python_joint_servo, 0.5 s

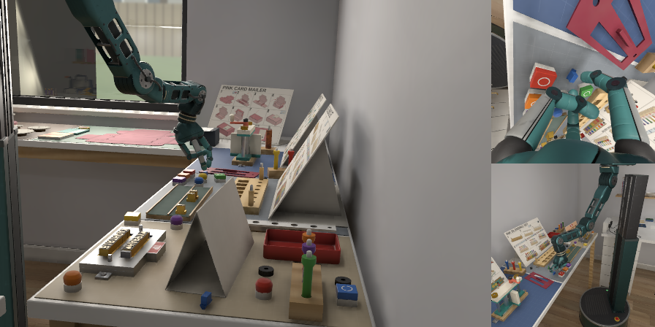R joints -39 30 58 14 -92 71, 466 274 40, 36 -22 -91, 77 -48 42, 34, tips 0 30 107, 20 11 153, -20 12 153. Torso joints 831. Base. Camera 113 -1259 372, 31 93 -20, 95 -30 4
arm.servo_j([-0.683, 0.522, 1.008, 0.249, -1.613, 1.240])
arm.gripper.move(0.034)
arm.move_thumb(0.000, 0.030, 0.107)
arm.move_index(0.020, 0.011, 0.153)
arm.move_middle(-0.020, 0.012, 0.153)
torso.move(0.831)
base.move(0.000, 0.000, 0.000)

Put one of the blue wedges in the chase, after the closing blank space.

arm.servo_j([-0.682, 0.534, 0.938, 0.251, -1.556, 1.225])
arm.move_thumb(0.000, 0.030, 0.106)
